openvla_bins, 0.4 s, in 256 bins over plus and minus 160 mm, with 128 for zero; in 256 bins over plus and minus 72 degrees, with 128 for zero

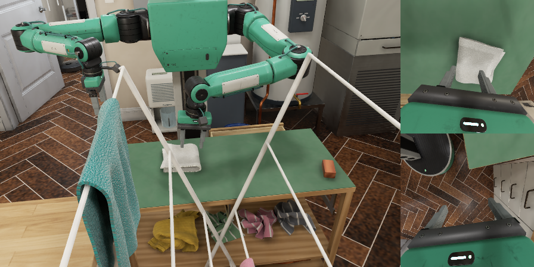R -372 -107 1194, 3 85 53, 8 52 -85, 100. L -30 37 1126, -10 85 52, -99 -4 -13, 56. Base. Camera 1531, -4 -85 -53

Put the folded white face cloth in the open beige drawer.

128 128 128 128 128 128 233 134 144 139 128 127 130 123 128 128 128
